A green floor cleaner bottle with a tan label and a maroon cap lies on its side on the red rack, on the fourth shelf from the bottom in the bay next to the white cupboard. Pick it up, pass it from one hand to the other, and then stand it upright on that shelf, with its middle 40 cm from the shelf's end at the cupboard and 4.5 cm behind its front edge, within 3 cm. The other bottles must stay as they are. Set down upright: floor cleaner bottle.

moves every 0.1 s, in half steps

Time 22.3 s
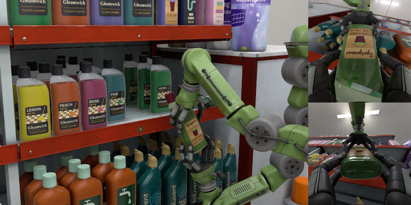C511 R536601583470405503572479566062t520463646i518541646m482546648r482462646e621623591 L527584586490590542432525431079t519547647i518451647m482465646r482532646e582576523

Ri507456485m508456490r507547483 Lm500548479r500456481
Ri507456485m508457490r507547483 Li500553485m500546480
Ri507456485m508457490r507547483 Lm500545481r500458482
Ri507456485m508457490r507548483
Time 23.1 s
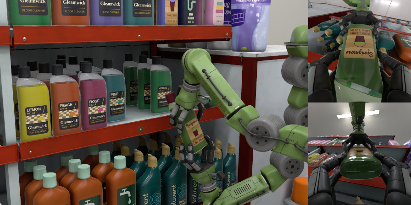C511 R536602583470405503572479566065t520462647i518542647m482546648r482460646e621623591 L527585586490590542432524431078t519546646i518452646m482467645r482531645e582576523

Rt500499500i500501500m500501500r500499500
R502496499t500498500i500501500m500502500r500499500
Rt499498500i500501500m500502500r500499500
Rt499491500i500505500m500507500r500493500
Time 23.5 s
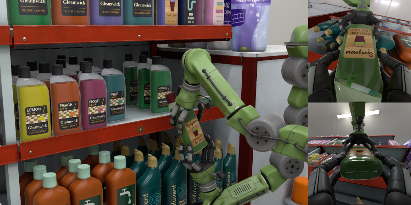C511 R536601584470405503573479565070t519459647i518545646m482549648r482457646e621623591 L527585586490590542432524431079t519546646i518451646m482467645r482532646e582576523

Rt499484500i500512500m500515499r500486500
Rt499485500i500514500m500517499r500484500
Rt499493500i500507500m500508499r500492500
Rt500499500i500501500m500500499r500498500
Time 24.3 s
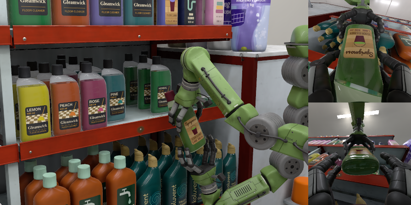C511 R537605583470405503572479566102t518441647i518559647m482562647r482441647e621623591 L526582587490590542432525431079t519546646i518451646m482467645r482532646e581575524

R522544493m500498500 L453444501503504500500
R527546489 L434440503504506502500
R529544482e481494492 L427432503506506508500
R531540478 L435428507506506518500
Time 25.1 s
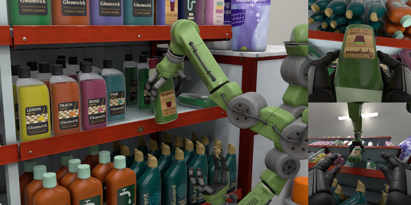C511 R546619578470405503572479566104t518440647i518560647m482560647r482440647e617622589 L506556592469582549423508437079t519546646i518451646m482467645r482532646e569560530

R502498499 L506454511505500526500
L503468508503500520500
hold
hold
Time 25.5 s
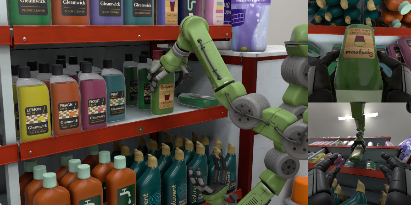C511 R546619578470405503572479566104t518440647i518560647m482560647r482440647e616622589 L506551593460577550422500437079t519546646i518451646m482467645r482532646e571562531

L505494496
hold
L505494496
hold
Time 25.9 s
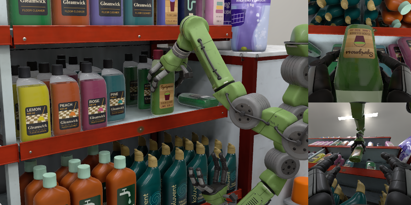C511 R546619578470405503572479566104t518440647i518560647m482560647r482440647e616622589 L506551593460577550422501437079t519546646i518451646m482467645r482532646e571562531

R503498498
R504498495
hold
R503498498
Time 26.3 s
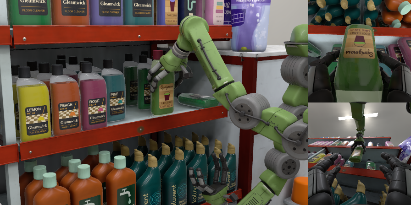C511 R546619577470405503572479566104t518440647i518560647m482560647r482440647e616622588 L506551593460577550422501437079t519546646i518451646m482467645r482532646e571562531

Li501552485m501544482r501457481
hold
L491498512
L473500534499498498500
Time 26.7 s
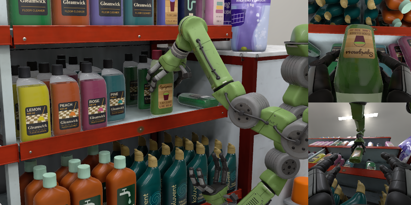C511 R546619577470405503572479566104t518440647i518560647m482560647r482440647e616622589 L505551595460577550422501437079t519546646i518451646m482467645r482532646e571561532

L459504552i501553485m501544483r501458482
L450504563499498498500
L452508559
L461508550
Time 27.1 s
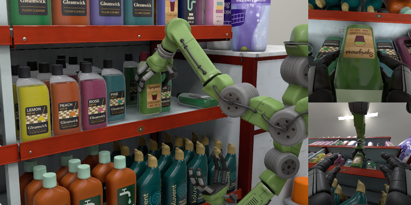C511 R546619578470405503572479566104t518440647i518560647m482560647r482440647e616622588 L494554608461578548423501436079t519546646i518451646m482467645r482532646e565555539

L474514535501498502500
L486516518
L496520505
L502516499
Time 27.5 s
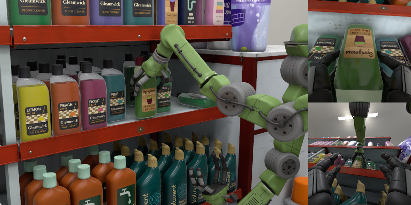C511 R546619577470405503572479566104t518440647i518560647m482560647r482440647e616622589 L490559612460578548423501436079t519546646i518451646m482467645r482532646e564555542

L505510496
R502498499
Li501553485m501543483r501458482
Li501553485m501543483r501458482
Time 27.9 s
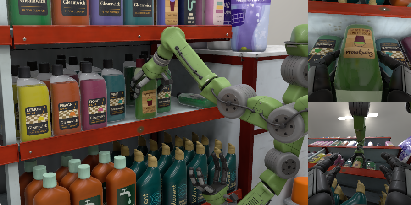C511 R546619578470405503572479566104t518440647i518560647m482560647r482440647e616622589 L491560612460578549423501436079t519546646i518451646m482467645r482532646e564556541

L500500497t499466493i501548489m501540486r501461485
Lt500484498i501523498m501519496r501481495
L502500496t500501500i500500501m500500501r500500501
Lt500501500i500499500r500501500
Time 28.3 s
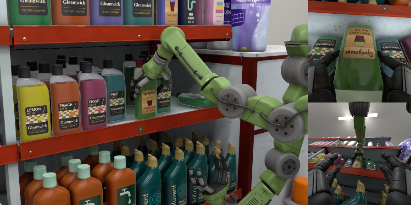C511 R546619578470405503573479566104t518440647i518560647m482560647r482440647e616622588 L491560613460578549423501436083t519548646i518449646m482463646r482534646e564556541

Lt500501500i500499500m500501500
Lt500501500m500501499r500500499
Lt500502500i500498500m500500499r500501499
Lt499508500i500492500m500487500r500514500
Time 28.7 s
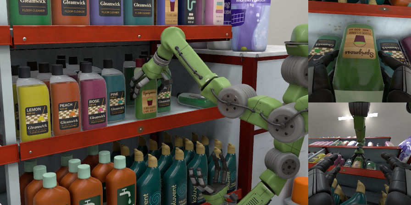C511 R546619577470405503572479566104t518440647i518560647m482560647r482440647e616622588 L491560612460578549424501436089t519551646i518446646m482461646r482537646e564556541

Lt499515500i500485500m500476500r500527499
Lt499511500i500488500m500474499r500527499
Lt500503500i500496500m500480498r500516499
Lt500496500i500503500m500497500r500502500
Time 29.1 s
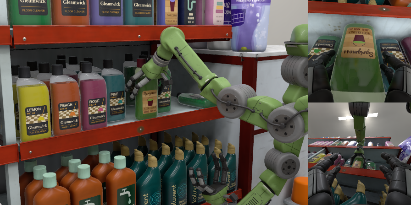C511 R546619577470405503572479566104t518440647i518560647m482560647r482440647e616622588 L490560612460578549424501436112t518562646i518434646m482433645r482563646e564556541

Li500505500m500505501r500496501
L511494489i500505500m500508501
L522492473i500504500
L531492461
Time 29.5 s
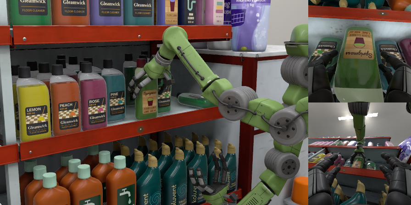C511 R546619578470405503572479566104t518440647i518560647m482560647r482440647e616622588 L493559609460578549423501436103t518559646i518440646m482441646r482559647e565558540

L535492458
L539490452
L543490447
L548490441
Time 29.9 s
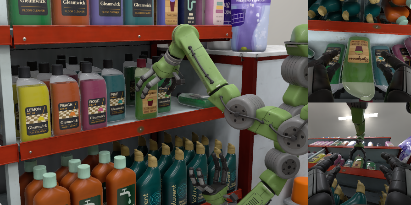C511 R546619577470405503572479566104t518440647i518560647m482560647r482440647e616622589 L501558599460577549424501436102t518559646i518440646m482441646r482559647e569563535

L551490435
L548492441e529510465
L537494454
L524496472
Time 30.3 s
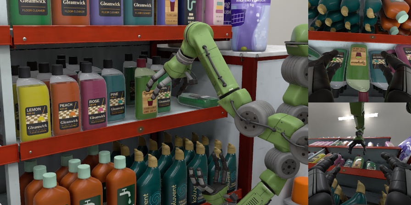C511 R546619577470405503573479566104t518440647i518560647m482560647r482440647e616622588 L510556588460577549423501436102t518559646i518440646m482441646r482559647e574566528

hold
hold
hold
hold
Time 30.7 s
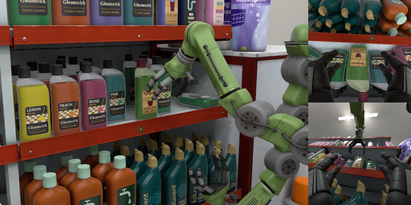C511 R546619577470405503572479566104t518440647i518560647m482560647r482440647e616622588 L510556588460578549424501436102t518559646i518440646m482441646r482559647e575566528

hold
hold
hold
hold
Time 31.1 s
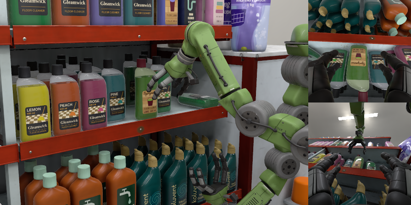C511 R546619577470405503572479566104t518440647i518560647m482560647r482440647e616622588 L510556588460578549423501436102t518559646i518440646m482441646r482559647e575566528

hold
hold
hold
hold
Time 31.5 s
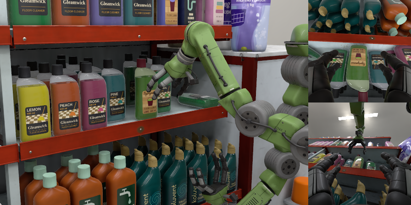C511 R546619577470405503572479566104t518440647i518560647m482560647r482440647e616622588 L510556588460578549423501436102t518559646i518440646m482441646r482559647e575566528

hold
hold
hold
hold
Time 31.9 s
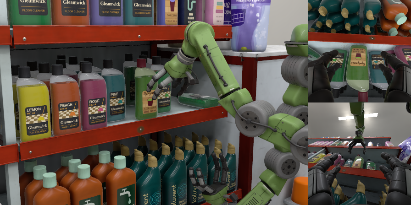C511 R546619577470405503572479566104t518440647i518560647m482560647r482440647e616622588 L510556588460578549423501436102t518559646i518440646m482441646r482559647e575566528

done
